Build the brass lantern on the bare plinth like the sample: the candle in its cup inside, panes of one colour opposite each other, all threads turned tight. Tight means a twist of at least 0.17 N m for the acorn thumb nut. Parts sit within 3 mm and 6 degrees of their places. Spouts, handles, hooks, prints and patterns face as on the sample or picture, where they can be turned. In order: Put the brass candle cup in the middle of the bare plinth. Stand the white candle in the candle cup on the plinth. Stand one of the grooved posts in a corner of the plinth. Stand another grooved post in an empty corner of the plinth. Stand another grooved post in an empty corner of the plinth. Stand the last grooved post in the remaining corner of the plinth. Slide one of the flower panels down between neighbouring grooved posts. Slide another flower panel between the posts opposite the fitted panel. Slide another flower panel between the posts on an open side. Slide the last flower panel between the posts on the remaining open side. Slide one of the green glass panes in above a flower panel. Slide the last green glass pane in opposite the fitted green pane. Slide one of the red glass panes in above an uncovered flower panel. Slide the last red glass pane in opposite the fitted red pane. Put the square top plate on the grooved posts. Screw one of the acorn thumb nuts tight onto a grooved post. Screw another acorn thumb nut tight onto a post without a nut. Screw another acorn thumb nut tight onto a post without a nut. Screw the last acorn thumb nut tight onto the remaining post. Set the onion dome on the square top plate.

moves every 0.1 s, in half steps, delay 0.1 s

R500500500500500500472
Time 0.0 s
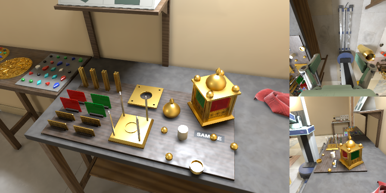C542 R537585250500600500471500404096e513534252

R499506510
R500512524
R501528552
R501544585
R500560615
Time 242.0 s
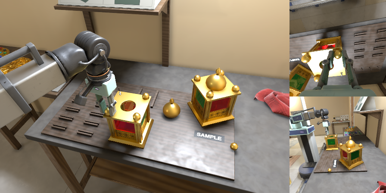C542 R462619370500600500408500540024e445564353

hold
hold
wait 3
R500484500
R502464500
R506430499
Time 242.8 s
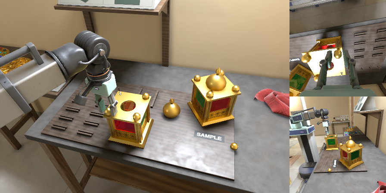C542 R463617370500600500408500540034e445562353

R516408498500494500508
R551420493500474500500
R590452489500450500500
R622498486500420500500
R638530484500396500500
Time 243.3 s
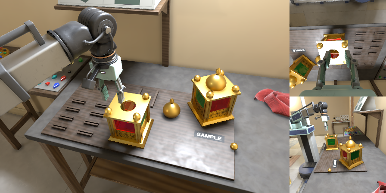C542 R475604369500600500401500517042e456551352

R643548482500382500500
R645556483500378500500
R645558483500376498500
R643558482500376498500
R643558482500376498500
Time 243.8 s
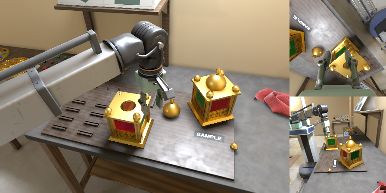C542 R502614365499600500418500442042e479558351

R643558482500376500500
R645558483500376500500
R645558481500376498500
R643558482500376498500
R643558482500378498500
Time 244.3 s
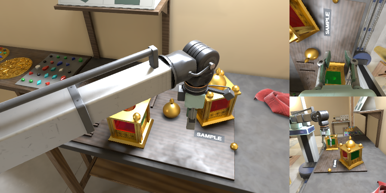C542 R536628361499600500504500400042e514571349

R643558482500378498500
R641558482500382498500
R633562481500402498500
R616564486498430500500
R579562490498460500500
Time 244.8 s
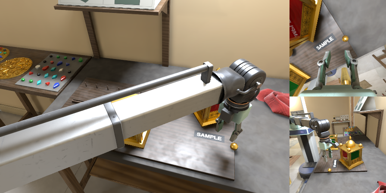C542 R564640357500600500573500431042e542582347

R541554496
R512534499
hold
hold
hold
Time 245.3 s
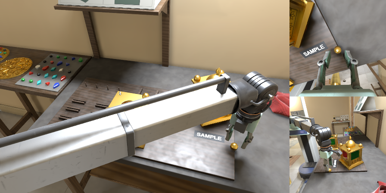C542 R570648357500600499578500437042e547589347

hold
R500514500
R500528500
R500540500
R500540500
R500528500
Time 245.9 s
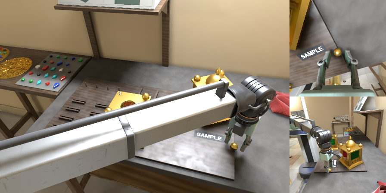C542 R570652357500600499578500437042e547592347

hold
hold
R498500500502500500460
R498500500500500500460
R500500500500500500460
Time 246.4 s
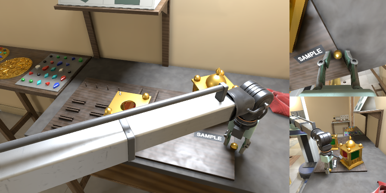C542 R570655357500600500578500437042e547595347

R500500500500500500461
hold
hold
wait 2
R500484500
R494464501500496500500
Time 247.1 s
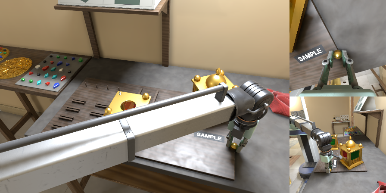C542 R570655357500600500578500437024e547595347

R471432511500480500500
R439412522500458500500
R406408537500426500500
R381416544500400500500
R366428549500384500500
